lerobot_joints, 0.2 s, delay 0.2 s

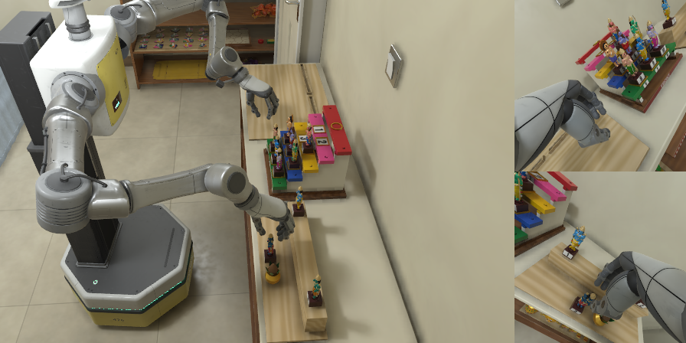R joints 51 90 -63 116 62 -45 47, 624 -440 133, 0 0 -100, 99 10 0, 28, tips 15 29 134, 25 73 135, 7 73 135, -11 73 131. L joints 76 64 -99 132 15 -59 97, 589 123 101, 20 -6 -98, -93 31 -21, 27, tips 15 -29 134, 25 -72 135, 6 -73 135, -11 -73 131. Torso joints 669. Base. Camera 605 -1189 1045, -2 73 -68, 100 4 1
{"right_j1.pos": 51.5, "right_j2.pos": 90.4, "right_j3.pos": -63.1, "right_j4.pos": 116.3, "right_j5.pos": 61.8, "right_j6.pos": -45.1, "right_j7.pos": 47.4, "right_grip.pos": 27, "right_thumb_x.pos": 14.9, "right_thumb_y.pos": 28.5, "right_thumb_z.pos": 134.0, "right_index_x.pos": 24.8, "right_index_y.pos": 72.6, "right_index_z.pos": 135.4, "right_middle_x.pos": 7.0, "right_middle_y.pos": 73.3, "right_middle_z.pos": 135.1, "right_ring_x.pos": -11.2, "right_ring_y.pos": 73.1, "right_ring_z.pos": 131.1, "left_j1.pos": 76.4, "left_j2.pos": 63.6, "left_j3.pos": -99.4, "left_j4.pos": 131.8, "left_j5.pos": 14.7, "left_j6.pos": -58.6, "left_j7.pos": 97.2, "left_grip.pos": 26, "left_thumb_x.pos": 15.0, "left_thumb_y.pos": -28.9, "left_thumb_z.pos": 134.0, "left_index_x.pos": 24.7, "left_index_y.pos": -72.4, "left_index_z.pos": 135.4, "left_middle_x.pos": 6.4, "left_middle_y.pos": -72.8, "left_middle_z.pos": 135.1, "left_ring_x.pos": -11.5, "left_ring_y.pos": -73.2, "left_ring_z.pos": 131.2, "t1.pos": 668.8, "forward.pos": 0.0, "left.pos": 0.0, "turn_left.pos": 0.0}

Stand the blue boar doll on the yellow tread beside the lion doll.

{"right_j1.pos": 50.1, "right_j2.pos": 89.2, "right_j3.pos": -63.5, "right_j4.pos": 115.7, "right_j5.pos": 59.5, "right_j6.pos": -44.2, "right_j7.pos": 48.5, "right_grip.pos": 27, "right_thumb_x.pos": 14.9, "right_thumb_y.pos": 29.0, "right_thumb_z.pos": 134.0, "right_index_x.pos": 24.7, "right_index_y.pos": 71.6, "right_index_z.pos": 135.5, "right_middle_x.pos": 7.0, "right_middle_y.pos": 73.3, "right_middle_z.pos": 135.1, "right_ring_x.pos": -11.2, "right_ring_y.pos": 73.1, "right_ring_z.pos": 131.0, "left_j1.pos": 76.4, "left_j2.pos": 63.5, "left_j3.pos": -99.4, "left_j4.pos": 131.8, "left_j5.pos": 14.8, "left_j6.pos": -58.6, "left_j7.pos": 97.1, "left_grip.pos": 26, "left_thumb_x.pos": 14.7, "left_thumb_y.pos": -28.2, "left_thumb_z.pos": 134.1, "left_index_x.pos": 24.7, "left_index_y.pos": -71.9, "left_index_z.pos": 135.6, "left_middle_x.pos": 6.4, "left_middle_y.pos": -72.0, "left_middle_z.pos": 135.6, "left_ring_x.pos": -11.5, "left_ring_y.pos": -73.2, "left_ring_z.pos": 131.2, "t1.pos": 668.8, "forward.pos": 0.0, "left.pos": 0.0, "turn_left.pos": 0.0}
